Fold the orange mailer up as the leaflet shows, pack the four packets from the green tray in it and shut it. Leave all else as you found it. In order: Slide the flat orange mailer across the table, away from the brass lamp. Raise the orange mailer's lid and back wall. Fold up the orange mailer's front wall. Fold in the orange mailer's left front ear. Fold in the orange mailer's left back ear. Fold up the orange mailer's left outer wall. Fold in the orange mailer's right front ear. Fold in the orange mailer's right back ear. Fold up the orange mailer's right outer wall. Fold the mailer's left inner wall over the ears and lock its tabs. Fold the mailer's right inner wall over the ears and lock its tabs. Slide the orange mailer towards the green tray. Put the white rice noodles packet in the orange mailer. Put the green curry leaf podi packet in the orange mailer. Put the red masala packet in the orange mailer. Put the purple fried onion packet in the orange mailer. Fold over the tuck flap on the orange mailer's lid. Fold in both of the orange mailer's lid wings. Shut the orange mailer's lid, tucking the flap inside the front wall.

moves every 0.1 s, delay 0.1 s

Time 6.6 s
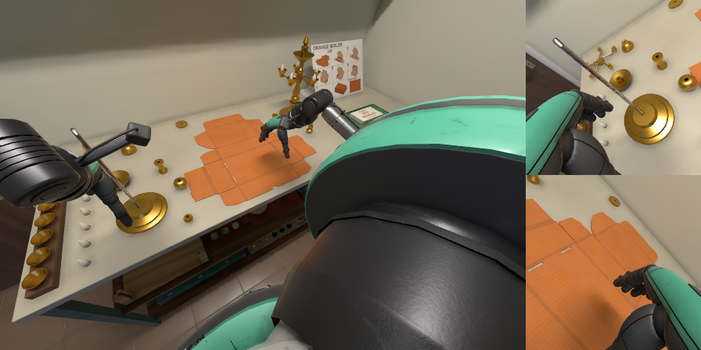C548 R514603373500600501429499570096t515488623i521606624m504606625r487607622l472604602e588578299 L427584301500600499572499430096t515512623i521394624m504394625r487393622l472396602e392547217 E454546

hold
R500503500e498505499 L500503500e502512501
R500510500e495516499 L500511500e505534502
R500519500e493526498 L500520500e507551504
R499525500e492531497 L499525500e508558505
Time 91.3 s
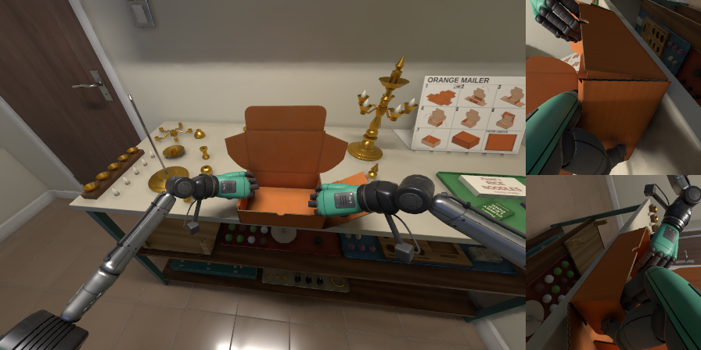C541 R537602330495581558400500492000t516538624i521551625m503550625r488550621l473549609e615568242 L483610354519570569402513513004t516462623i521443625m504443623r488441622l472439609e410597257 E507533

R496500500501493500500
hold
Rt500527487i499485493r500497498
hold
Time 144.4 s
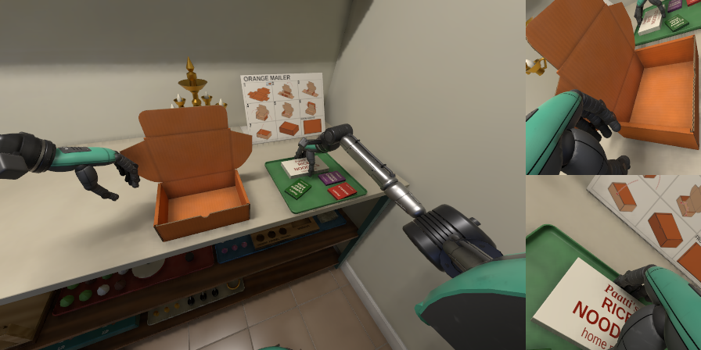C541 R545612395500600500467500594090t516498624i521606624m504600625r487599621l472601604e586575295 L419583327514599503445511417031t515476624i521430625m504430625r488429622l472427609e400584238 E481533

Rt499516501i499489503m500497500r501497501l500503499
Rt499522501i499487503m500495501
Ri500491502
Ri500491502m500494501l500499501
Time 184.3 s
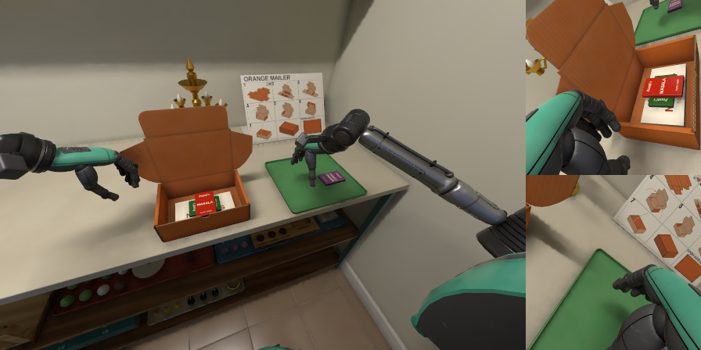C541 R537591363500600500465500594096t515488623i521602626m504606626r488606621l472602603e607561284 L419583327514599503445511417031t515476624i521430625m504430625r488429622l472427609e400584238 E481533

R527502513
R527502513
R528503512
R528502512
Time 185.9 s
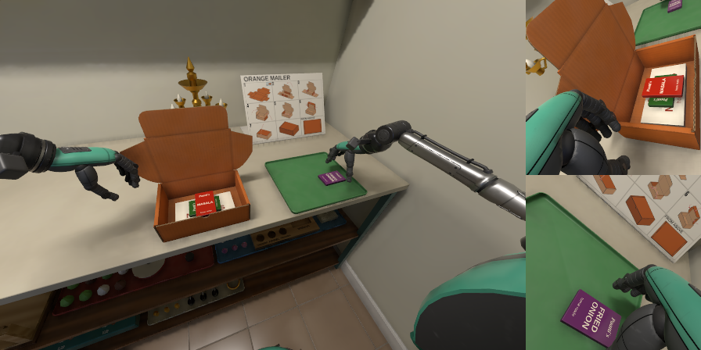C541 R571601379500600500464500593096t515488623i521602626m504606626r488606621l472602603e613555279 L419583327514599503445511417031t515476624i521430625m504430625r488429622l472427609e400584238 E481533

R498504501t500505501i500497500m500494500r499494500l500495503
R496509502t500510502i500492500m500489500r499488500l500491505
R496511502t500511501i500492500m500489500r500488500l500495502
R497511502t500506500m500490499r500495500l500496502
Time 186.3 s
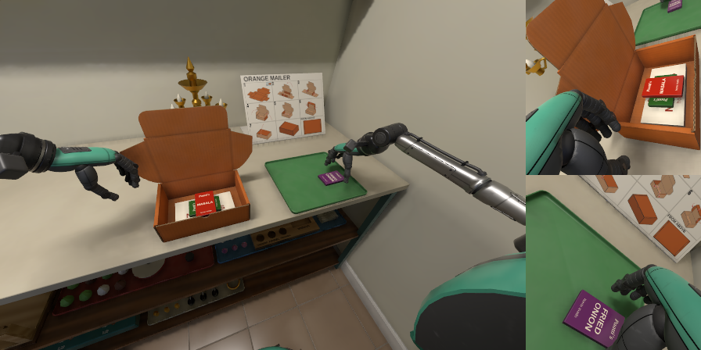C541 R570604380500600500464500593083t515497625i520593627m504597626r487596621l472594607e611558279 L419583327514599503445511417031t515476624i521430625m504430625r488429622l472427609e400584238 E481533

R497511502t500503500i501500499m500496500r500495500
R496510501t500504500i501499499m500496500r500497500l500498501
R497508501t500505501i500499500m500500501
R499507500t500501500i500499500m500499500
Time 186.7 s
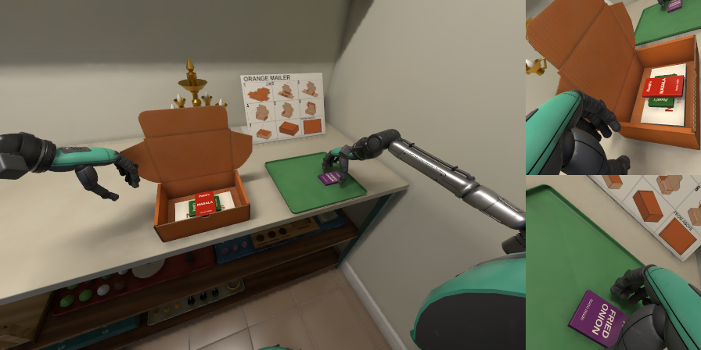C541 R568609381500600500464500593074t515503625i521591626m504592626r487592621l472593608e610560280 L419583327514599503445511417031t515476624i521430625m504430625r488429622l472427609e400584238 E481533

R500507500t500501500i500498500m500499500
R501507500t500507500i500495500m500497499
R501507500t500499500i500501500m499500500
R500506499t500506500i500497500m500498500
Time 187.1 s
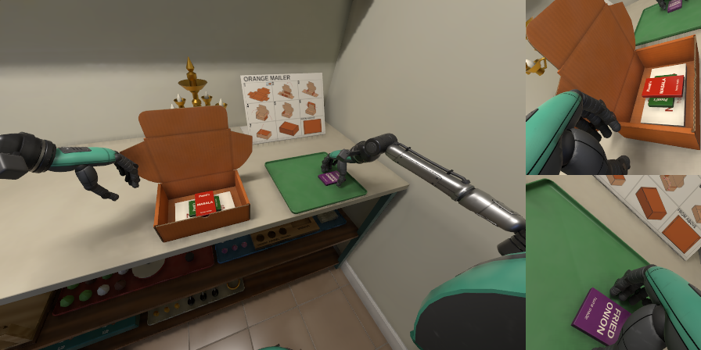C541 R569612381500600500464500593068t515506625i521588626m504590625r487592621l472593608e610561280 L419583327514599503445511417031t515476624i521430625m504430625r488429622l472427609e400584238 E481533

Rt500497499i500502500m500501500
R500502499
hold
Rt500498500i500502500
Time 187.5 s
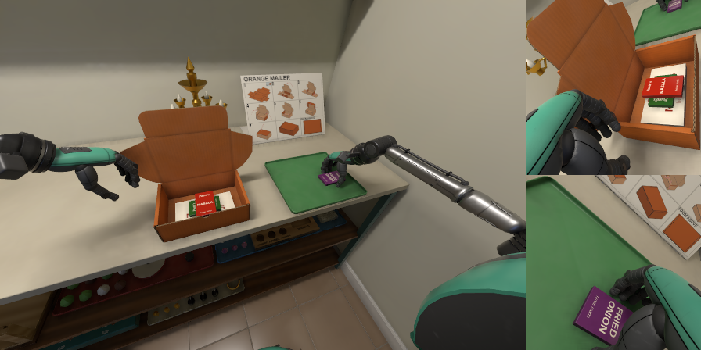C541 R569612381500600501464499593071t515503624i521589626m504590625r487592621l472593608e610562280 L419583327514599503445511417031t515476624i521430625m504430625r488429622l472427609e400584238 E481533

Rt500504500i500499499m500497500r500497500l500494501
R500501500499500500500t500506500i500496499m500495500r500495500l500492501
Ri500495500r500495500l500492501
Rt500505500i500493500m500495500r500495500l500494500
Rt500505500i500494500m500495500r500495500l500494500
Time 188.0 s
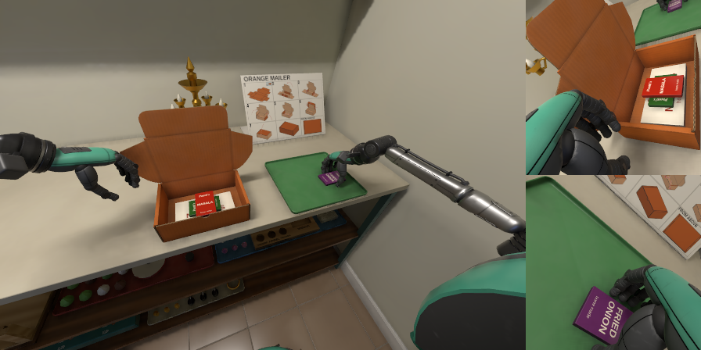C541 R569612381500600501464499593063t515509624i521586625m504587625r487587621l473584609e610562280 L419583327514599503445511417031t515476624i521430625m504430625r488429622l472427609e400584238 E481533

Rt500505500i500494500m500495500r500495500l500495500
Rt500504500i500494500m500495500r500495500l500495500
Rt500504500m500496500r500495500l500494500
Rt500499500i500500501m500495500r500495500l500495500
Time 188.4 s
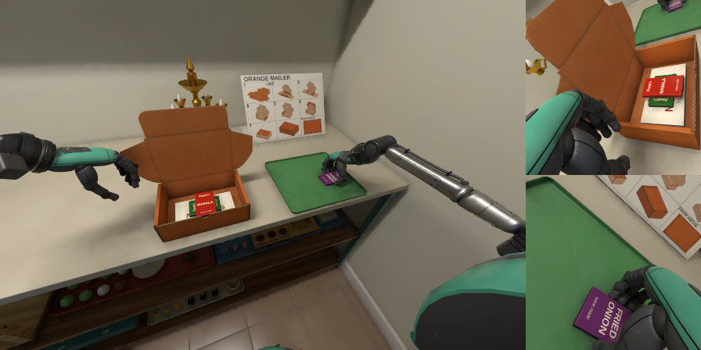C541 R569612381500600501464499593053t515513624i521581625m504581625r488581621l473577609e610562280 L419583327514599503445511417031t515476624i521430625m504430625r488429622l472427609e400584238 E481533

Rr500499500l500495500
Rt500503500i500498500m500501500l500503500
Rt500512499i500495499m500501500r500499500
Rt501519498i500491499m500499500r500498500
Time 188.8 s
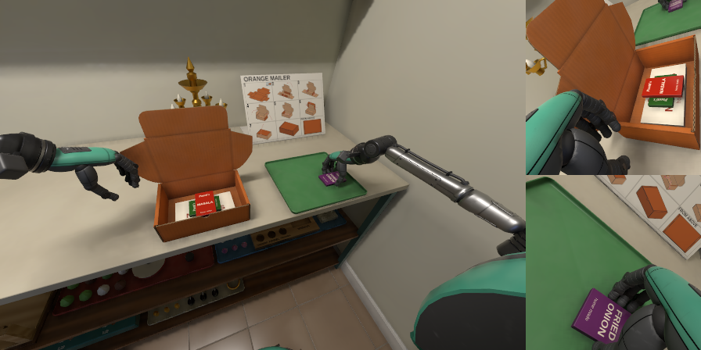C541 R569612381500600501464499593052t516513624i521580625m504581625r487579622l473576609e610562280 L419583327514599503445511417031t515476624i521430625m504430625r488429622l472427609e400584238 E481533

Rt500518498i500490499m500496500
Rt500517497i500489499m500494499r500497500l500499500
Ri500488499m500493499
hold
Rm500494499r500496499
hold
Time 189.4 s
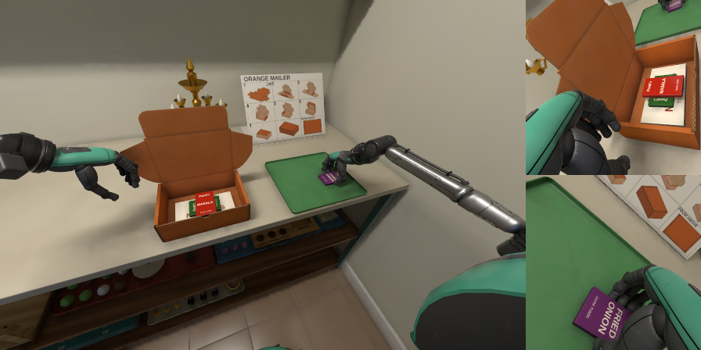C541 R569612381500600501464499593049t516515624i521579625m504579625r487579621l473576609e610562280 L419583327514599503445511417031t515476624i521430625m504430625r488429622l472427609e400584238 E481533

R500502499
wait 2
R498486499 L494494501498495494500
R494471497e504487502 L488489503497491488500
R483461494 L485486503496490486500
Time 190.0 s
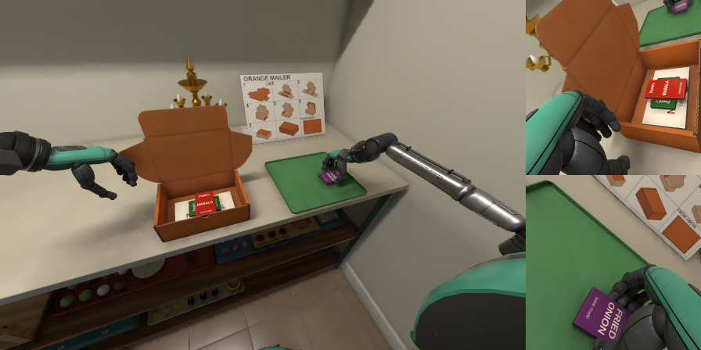C541 R566604380500600500464500593049t516514624i521579625m504579625r487578621l473576609e610559280 L416580328525597502454514412031t515476624i521430625m504430625r488429622l472427609e399583238 E481533

R471462488t499518497 L484487502496489486500
R464465485 L485487502497489486500
R461470483 L485488502497489486500
R465481484 L485487502496489486500
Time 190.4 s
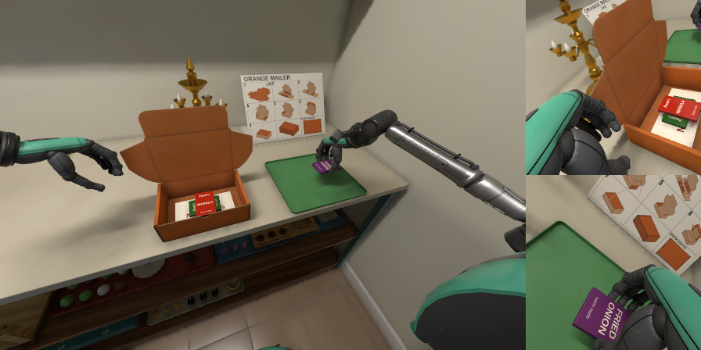C541 R553591374500600500464500593049t515514624i521579625m504579625r487578621l473576609e610557282 L411575329543590503470517406031t515476624i521430625m504430625r488429622l472427609e399583239 E481533

R471491485 L485487502496489486500
R474497486500501500500 L486487502497489486500
R475497486 L486488502497489486500
R474498486 L486488503496489486500
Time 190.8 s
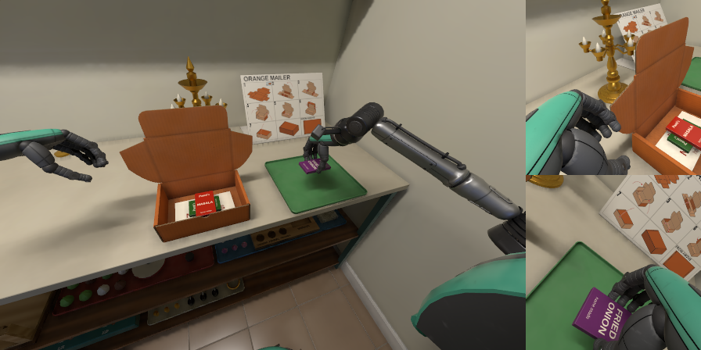C541 R540589367501600501466500594049t515514624i521579625m504579625r487578621l473576609e607560285 L405568330562578507492515401031t515476624i521430625m504430625r488429622l472427609e399582240 E481533

R474499485499500501500 L488488504497489486500
R474499485 L492489507498489486500
R474499486 L496491511498489486500
R474499486500500500500 L503492518499490486500
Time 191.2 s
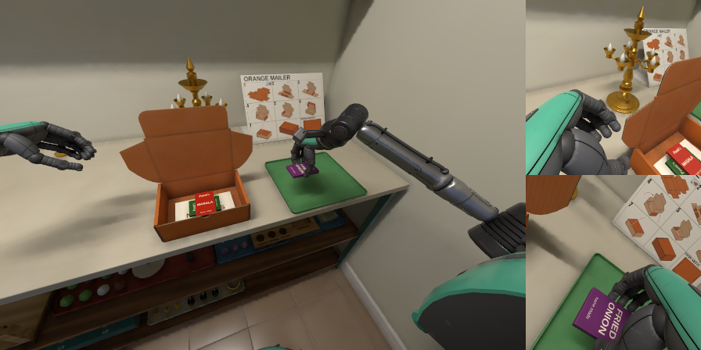C541 R528589361500600500466500594049t515514624i521579625m504579625r487578621l473576609e603564287 L402563335576564516512511401031t515476624i521430625m504430625r488429622l472427609e400583241 E481533

R474500485 L511494523501490486500
R474499485 L519499525502491488500
R474499485 L525503523502492491500
R474499486 L529507518501496495500
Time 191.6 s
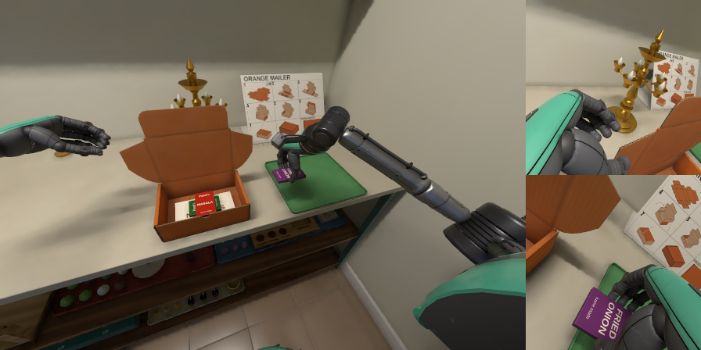C541 R518588355500600500466500594049t515514624i521579625m504579625r487578621l473576609e597568291 L410563344582551526524510404031t515476624i521430625m504430625r488429622l472427609e407586244 E481533

R474500487500501500500 L530510513
R474500487 L530512511
R472499487 L530512510
R462499486e471507515 L531512510
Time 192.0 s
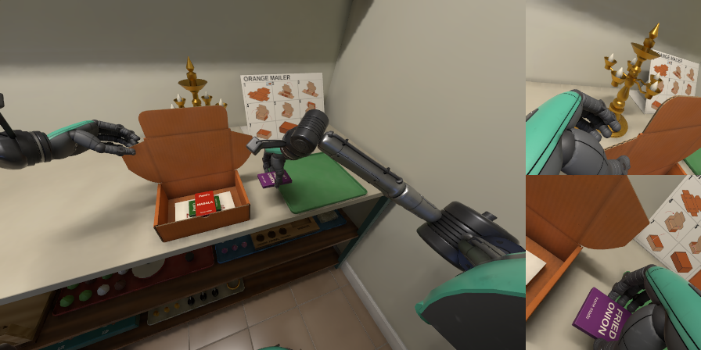C541 R507588350500600500467500594049t515514624i521579625m504579625r487578621l473576609e588572295 L423567350582550527525510404031t515476624i521430625m504430625r488429622l472427609e414590245 E481533

R452500484 L528512509500499500500
R447500485 L517507506
R447501486
R447501485
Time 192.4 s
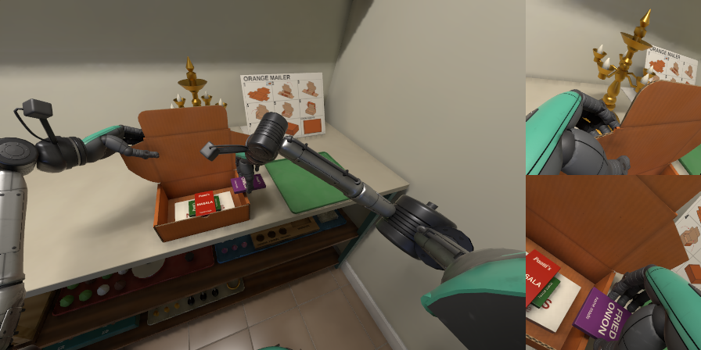C541 R485589343500600500467500594049t515514624i521579625m504579625r487578621l473576609e569576302 L431571352582550527526510404031t515476624i521430625m504430625r488429622l472427609e417592245 E481533

R447500485 L500500499
R447500486501500500500
R450500487e455495504
R469500492
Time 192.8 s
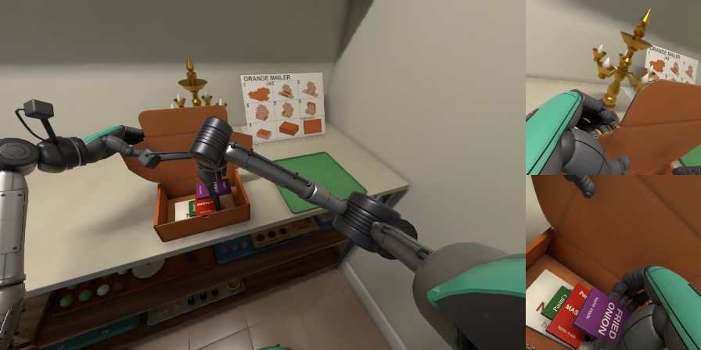C541 R462589337501600500467500594049t515514624i521579625m504579625r487578621l473576609e548576305 L431571352582550527526510404031t515476624i521430625m504430625r488429622l472427609e418592245 E481533

R490500497
hold
hold
hold
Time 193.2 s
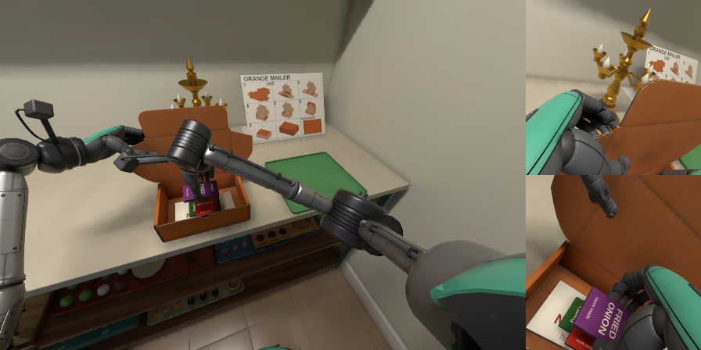C541 R460589337500600500467500594049t515514624i521579625m504579625r487578621l473576609e546575305 L431571352582550527526510404031t515476624i521430625m504430625r488429622l472427609e417592245 E481533

hold
Ri499490499m501495499r501498500
L499499499
hold
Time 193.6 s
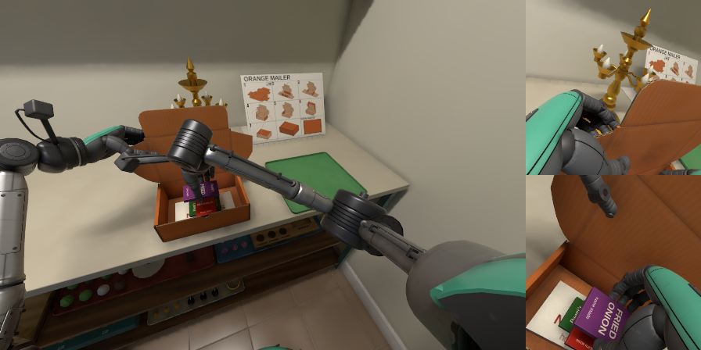C541 R460589337500600500467500594049t515515624i521579626m504579625r488579621l473576609e546575305 L431571352582550527526510404031t515476624i521430625m504430625r488429622l472427609e417592245 E481533

hold
hold
R499516504
R498532506
R498534504
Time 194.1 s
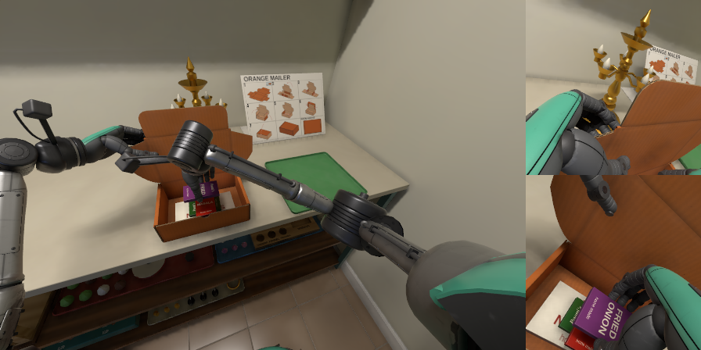C541 R459594338500600500467500594049t515515624i521579626m504579625r488579621l473576609e547578304 L431571352582550527526510404031t515476624i521430625m504430625r488429622l472427609e417592245 E481533

R499525501
R500513499
hold
R500500500
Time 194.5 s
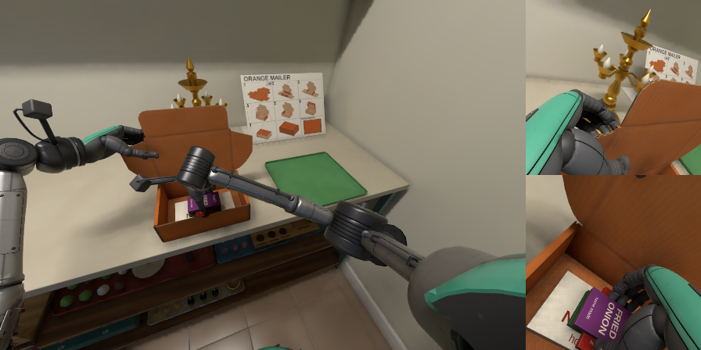C541 R459603339500600500467500594049t515515624i521579626m504579625r488579621l473576609e548580302 L431571352582550527526510404031t515476624i521430625m504430625r488429622l472427609e417592245 E481533

hold
Rt500513499i500492499m500496499r500498500 Lt500497500i500501500m500503500r500503500l500503500
Rt500504500i500497500m500499500r500499500 Lt500495500i500503500m500505500r500505500l500505500
Rt500499500i500501500m500501500r500501500l500501500 Lt500495500r500505500l500505500
Rt500499500i500502500m500502500r500502500l500502500 Lt500496500i500503500m500505500r500505500l500505500
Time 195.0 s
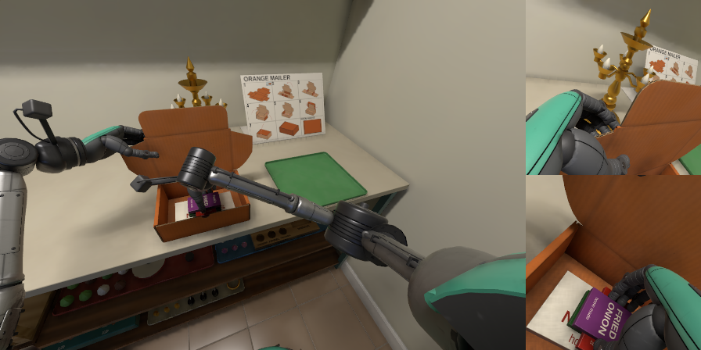C541 R459603339500600500467500594051t515513624i521579626m504579625r488579621l473576609e548580302 L431571352582550527526510404026t515473624i521432625m504433625r488433622l472431609e417592245 E481533

Rt500499500i500502500m500502500r500503500l500503500 Lt500496500i500503500m500505500r500505500l500505500
Rt500499500i500503500m500503500r500503500l500503500 Lt500496500i500503500m500505500r500505500l500505500
Rt500495500i500506500m500505500r500506500l500507500 Lt500496500i500503500m500505500r500505500l500505500
Rt500492500i500510500m500507500r500508500l500513499 Lt500496500i500503500m500505500r500505500l500505500
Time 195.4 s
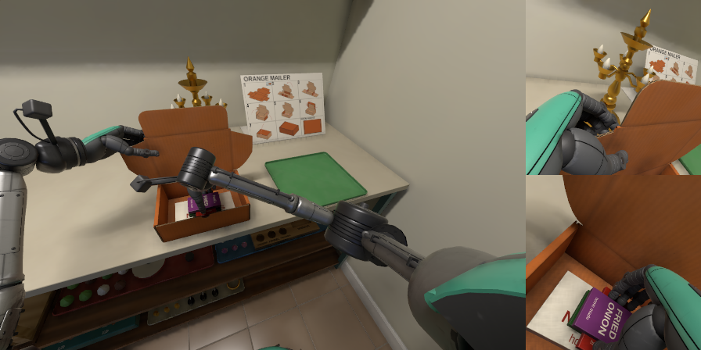C541 R459603339500600500467500594057t515511624i521583626m504583625r488583622l473581609e548580302 L431571352582550527526510404015t515468624i521436625m504440625r488440622l472438609e417592245 E481533

Ri500507500l500511499 Lt500496500i500503500m500505500r500505500l500505500
Rt500496500i500503500 Lt500496500i500503501m500505500r500505500l500505500
Rt500499500 Lt500496500i500503501m500505500r500505500l500505500
Ri500499500 Lt500496500i500504500m500505500r500505500l500505500
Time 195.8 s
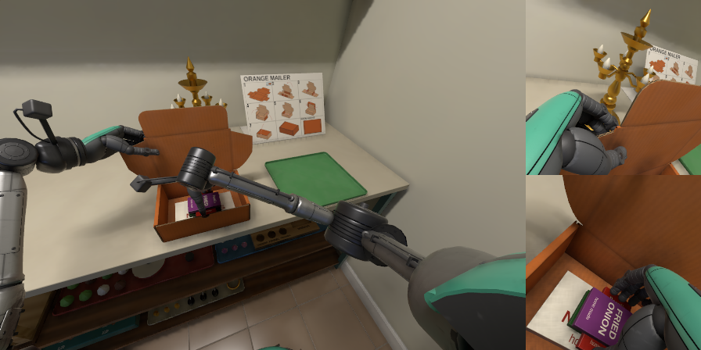C541 R459603339500600500467500594070t515504624i521590626m504589625r488589621l473592608e548580302 L431571352582550527526510404006t515463624i521439626m504446625r487446622l472444609e417592245 E481533

Lt500495500i500506500
Lt500501500i500506500m500501500
Lt500501500i500506500
Lt500493498i500503499m500503499r500502500l500502500
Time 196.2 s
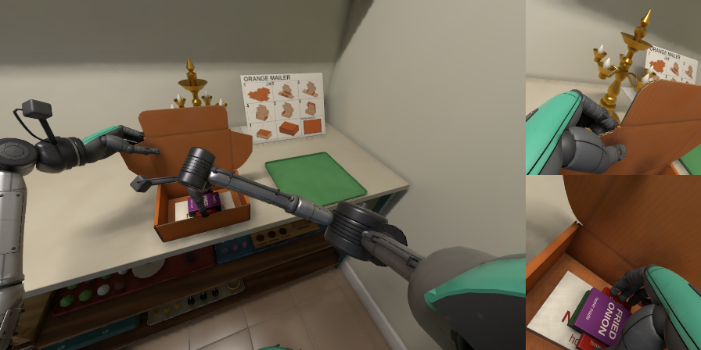C541 R459603339500600500467500594070t515504624i521589626m504589625r488590621l473592608e548580302 L431571352582550527526510404002t515463625i521446626m504448626r487449622l472447609e417592245 E481533

Lt502480493i499508496m500506497r500504500l500504500
Lt503470487i499512494m501508496
Lt504468485i499515493m501510495r501505498
Lr501506497
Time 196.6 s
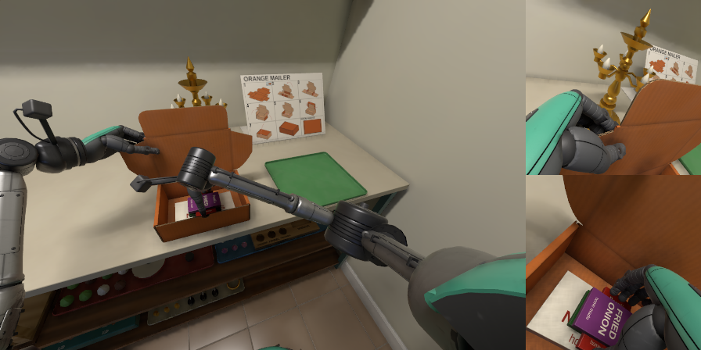C541 R459603339500600500467500594070t515504624i521589626m504589625r488590621l473592608e548580302 L431571352582550527526510404000t515460624i521446625m504448626r487451623l472451609e417592245 E481533

R501496500 Lt503470485
R502481500501498500500
R503464500503496501500
R505454501505493503500e507484511
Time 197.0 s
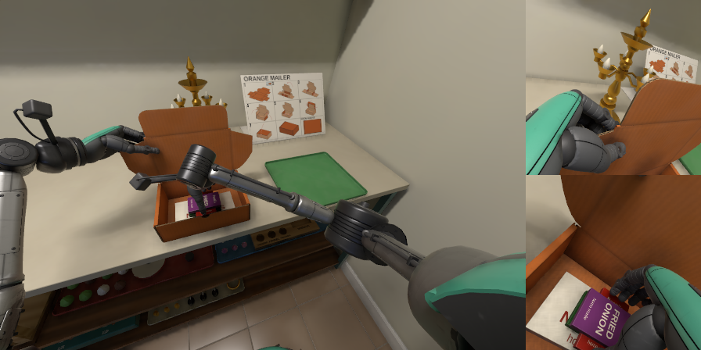C541 R460595339499600502464498593070t515504624i521589626m504589625r488590621l473592608e549578304 L431571352582550527526510404000t516459624i522446625m503449626r487451622l472451609e417592245 E481533

R507452501507490504500
R506449502509488505500 L501499500
R503447501510488507500
R502446501510488508500
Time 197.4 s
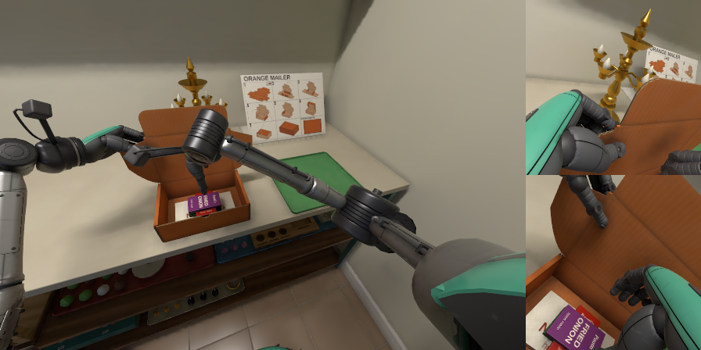C541 R461576340492599513452485586070t515504624i521589626m504589625r488590621l473592608e553571308 L431571352582550527526510404000t516459624i522446625m503449626r487451622l473451609e417592245 E481533

R502447501510488508500
R501447501510488507500
R500448503510489507500e506483507
R492455511508490506500e499481508 L500500500
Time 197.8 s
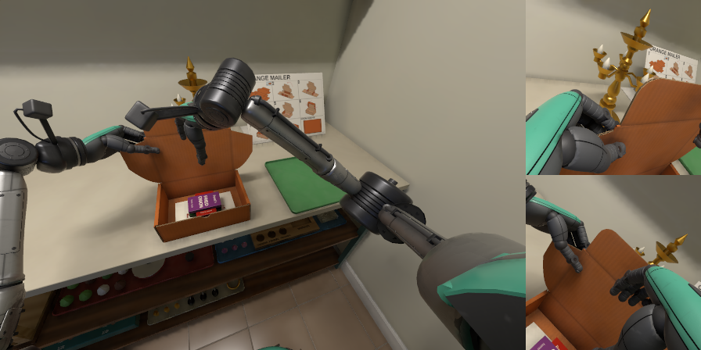C541 R461553341478594525440467573070t515504624i521589626m504589625r488590621l473592608e556565310 L431571352582550527526510404000t516459624i522446625m503449626r487451622l473451609e417592245 E481533

R484465520505491503500 L500502501
R476484527500493499500 L499503501t502470485m501510494r502506497
R474503527495496496500 L499503501e497499498
R484519512493498494500 Le496499498
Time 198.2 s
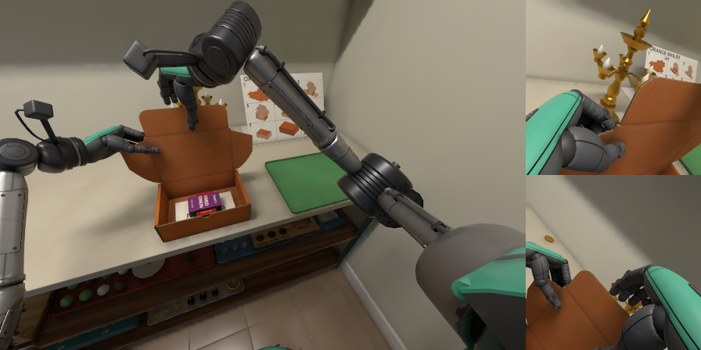C541 R454541350473593526432463564070t515504624i521589626m504589625r488590621l473592608e548557313 L431571352582550528526511404000t516459624i523446625m503449625r487452622l473451609e417592245 E481533

R498526493494500494500
R508522477 L500503500
R511525469499500498500
R509534472500500500500i501492501
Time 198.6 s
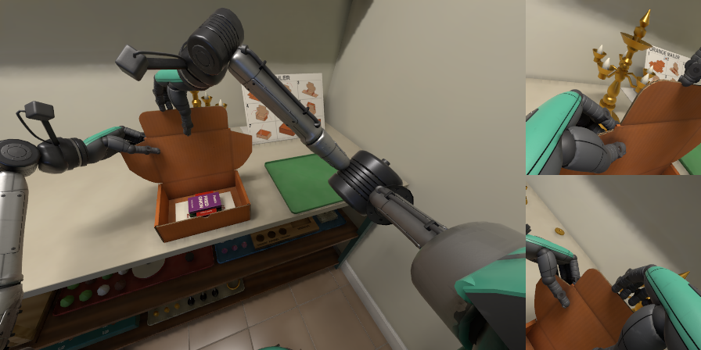C541 R453546345476595522431467564075t515504624i521595625m504594625r488590621l473592608e550561313 L430571353582550528526511404000t516460624i523446625m502449625r488452622l473451609e416592246 E481533

R506542480501500502500i501491501m500493501
R503546490503500503500i500492501 Lt501471486i497516492m503511494
R501542497505500505500m500499500
R499537502505500506500m500501500
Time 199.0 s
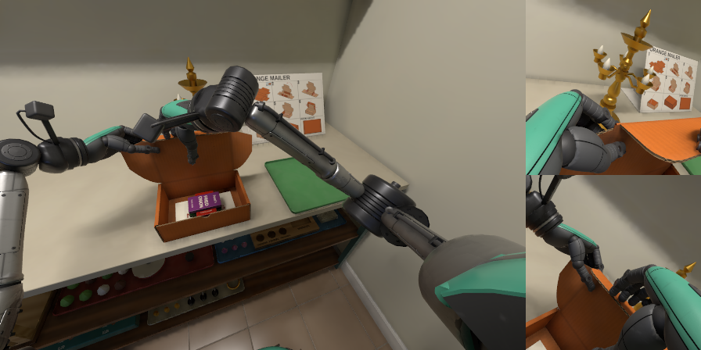C541 R456562337468590530434456561068t515504624i521586626m504588625r488590621l473592608e561573306 L431571353582550528526511404000t516459624i520446625m502449625r488452622l473451609e416592245 E481533

R498533505505500505500i500501500
R498522505503500503500i500503500
Rm500501501 Lt501471486i500515494
Ri500502500m500501500
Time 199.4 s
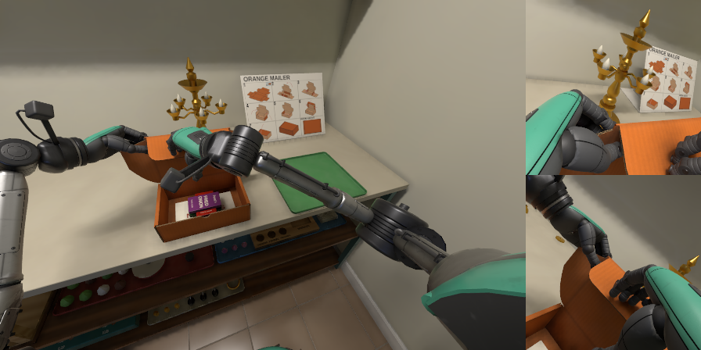C541 R455570339463586535437449558069t515504624i521587626m504589625r488590621l473592608e565579302 L431571353582550528526511404000t516459624i520446625m502449625r488452622l473451609e416592245 E481533

hold
hold
R508490492497501498500t500506500i500496500m500494500r500494500l500492501
R519476485t500511500i500490500m500489500r500488500l500487501e509488506
R528468494499504502500t500512500i500489500m500488500r500488500l500493501e516486505
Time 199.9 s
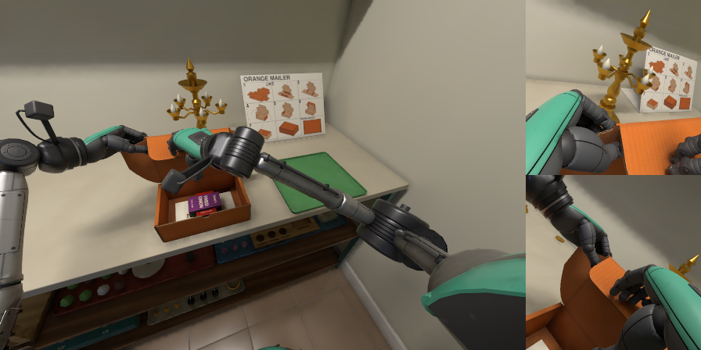C541 R458566337464587534436450559065t515507624i521587626m504588625r488587621l473587609e567577303 L431571353582550528526511404000t516459624i520446625m502449625r488452622l473451609e416592245 E481533

R533467508501508505500t500503500i500499500m500499500r500495500 Lt500471486m503512494
R539478522502510508500t501507499i500497499m500499499l499498500 L499503500499500500500
R541491529503510509500t501508499i500497499m500498499r500499500
R535499527503508508500t501509499i500494499r500499500
